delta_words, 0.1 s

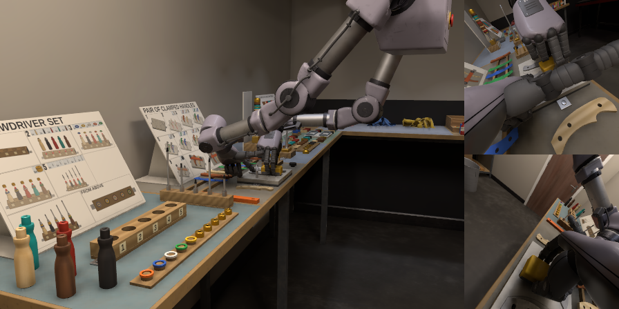R 144 302 1392, -1 100 0, -37 0 -93, 33, tips 11 20 124, 22 68 125, 5 69 125, -12 43 56, -28 40 51. L 32 339 1336, 20 96 -18, -37 -9 -92, 78, tips 122 -1 32, 31 -147 93, 5 -40 64, -11 -38 59, -27 -36 55. Base. Camera 1196, 0 18 98, 100 0 0

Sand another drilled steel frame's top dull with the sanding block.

R left 4 down 7 away 2 tipright 1 close 15t508541485i498481494m500482493r500500500l500500500 L right 3 down 7 near 5 tipnear 3 tipleft 1 close 15t500500500i499510512m500500500r500501500l500501501 B500500500
